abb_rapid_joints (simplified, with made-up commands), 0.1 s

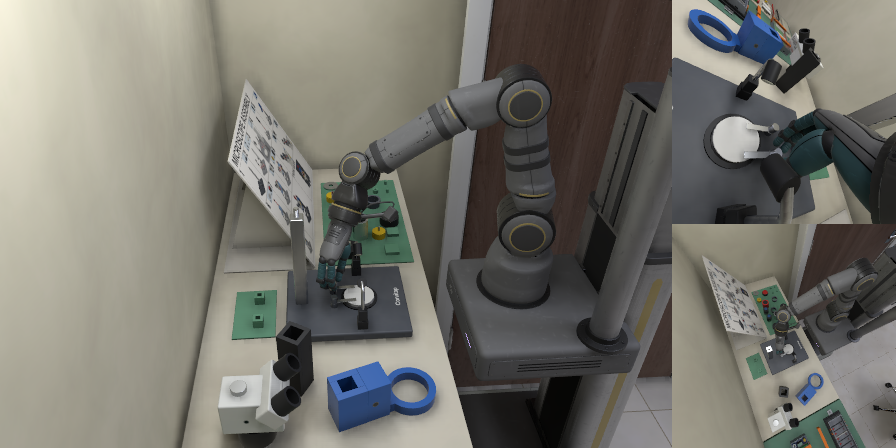R joints 14 3 7 122 48 45 -94, 435 50 869, 2 0 -100, 59 81 1, 15, tips 12 26 104, 20 53 106, 6 53 106. Torso joints 428. Base. Camera 469 915 1597, -4 -82 -57, -100 6 -2
MoveAbsJ [14.3,3.4,6.6,122.1,48.3,44.9,-94.2], v10, fine, tool0;
g_MoveTo 14.6;
Set_thumb [12.4,25.8,104.1];
Set_index [19.8,53.1,105.7];
Set_middle [5.6,53.1,105.5];
Set_torso [428.0];
Set_base [0.0,0.0,0.0];

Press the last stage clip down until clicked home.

MoveAbsJ [14.3,2.8,6.5,121.4,47.5,45.9,-92.9], v40, fine, tool0;
g_MoveTo 15.1;
Set_thumb [12.3,25.6,104.1];
Set_index [20.0,53.7,105.0];
Set_middle [5.4,52.5,105.5];
Set_base [0.0,-0.2,0.0];
